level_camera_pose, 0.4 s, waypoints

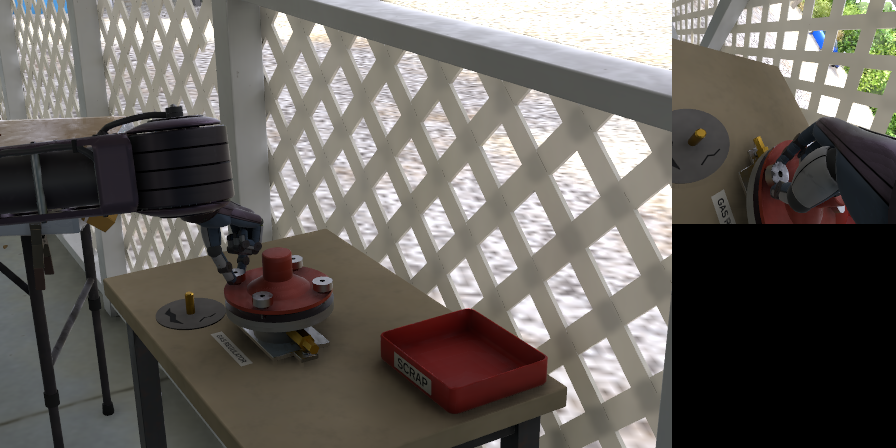R -147 528 1193, 10 99 -6, 57 -1 82, 8, tips 7 26 104, 15 54 104, 6 38 52, -8 36 47, -18 35 43. Base. Camera 613, -1 36 93, 100 3 0
R463632548510599494557499582008t500500500i500500500m500500500r500500500l500500500 B500500500

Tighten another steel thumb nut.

R464632548510599494558499581000t516541474i506462476r500499501l500500501 B500500499
